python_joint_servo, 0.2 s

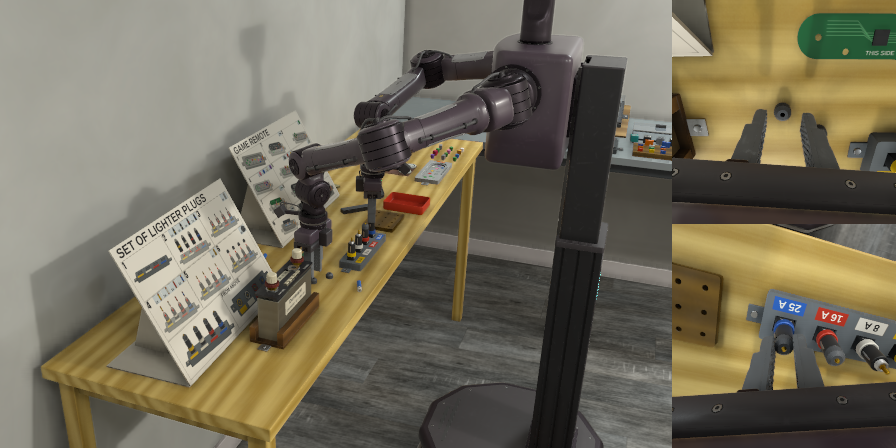R joints 82 9 -103 85 -75 -7 147, 439 16 877, 0 0 -100, -33 94 0, 17. L joints 75 51 -99 85 -68 -8 119, 491 299 836, 0 0 -100, -8 -100 0, 32. Torso joints 783. Base. Camera -160 1788 1661, 34 -85 -40, -93 -37 1
right.servo_j([1.433, 0.157, -1.802, 1.487, -1.305, -0.121, 2.564])
right.gripper.move(0.017)
left.servo_j([1.303, 0.893, -1.719, 1.481, -1.193, -0.135, 2.069])
left.gripper.move(0.032)
torso.move(0.783)
base.move(0.000, 0.000, 0.000)

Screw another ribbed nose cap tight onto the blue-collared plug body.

right.servo_j([1.424, 0.157, -1.792, 1.485, -1.313, -0.130, 2.621])
right.gripper.move(0.032)
